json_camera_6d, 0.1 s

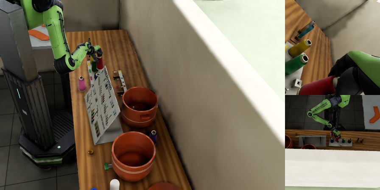R -308 -261 1840, 32 59 74, 13 -80 59, 36, tips 15 20 125, 24 71 125, 7 72 125, -10 43 56. Camera 1316, 9 -72 -69
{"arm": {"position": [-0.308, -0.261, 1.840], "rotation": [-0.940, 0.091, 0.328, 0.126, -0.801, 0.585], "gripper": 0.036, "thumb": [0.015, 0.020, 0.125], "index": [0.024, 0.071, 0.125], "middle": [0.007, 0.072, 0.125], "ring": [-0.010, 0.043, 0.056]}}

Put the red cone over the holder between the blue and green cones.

{"arm": {"position": [-0.332, -0.250, 1.864], "rotation": [-0.926, 0.039, 0.377, 0.196, -0.802, 0.564], "gripper": 0.021, "thumb": [0.016, 0.037, 0.121], "index": [0.023, 0.062, 0.124], "middle": [0.006, 0.065, 0.122], "ring": [-0.010, 0.043, 0.056]}}
